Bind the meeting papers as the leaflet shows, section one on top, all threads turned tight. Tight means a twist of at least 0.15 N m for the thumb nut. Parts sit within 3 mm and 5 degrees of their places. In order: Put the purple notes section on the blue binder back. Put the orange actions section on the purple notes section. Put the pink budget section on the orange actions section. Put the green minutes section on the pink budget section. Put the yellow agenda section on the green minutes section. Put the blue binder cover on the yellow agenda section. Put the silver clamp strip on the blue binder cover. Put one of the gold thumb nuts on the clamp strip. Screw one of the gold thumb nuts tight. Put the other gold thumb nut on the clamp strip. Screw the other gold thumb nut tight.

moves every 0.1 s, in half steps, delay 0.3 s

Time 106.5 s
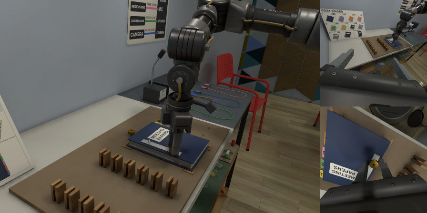C522 R521597395500600500515500401034e544502445 L525532262453537581588507548110e605543186

hold
R500498500500454500500
R500498500501410498500
R500500500501390498500e497480492
R500500500500390500500
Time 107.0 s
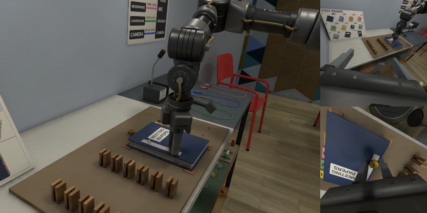C522 R521597395500600500518500402034e544502445 L525532262453537581588507548110e605543186

R500500500500388500500
R502500501500388500500e498482490
R502500501500390500500
R500498500500388500500
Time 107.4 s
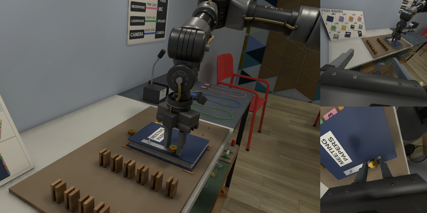C522 R521596395500600500582500442034e544499444 L525532262453537581588507548110e605543186

R500498500500388500500e498482490
R500500500500388500500
R500500500500390500500
R499500502501388498500e499478488
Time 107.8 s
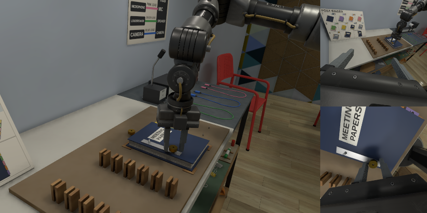C522 R521596395500600500598500519034e544496443 L525532262453537581588507548110e605543186

R499498502501388498500
R500500500500388500500
R500500500498388499500
R502500501500388500500e500498500
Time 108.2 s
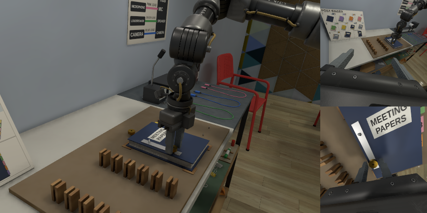C522 R521596395500600500555499584034e543492440 L525532262453537581588507548110e605543186

R500500500500388500500
R500500500500390500500
R500500500500390500500e501502503
R500498500500388500500
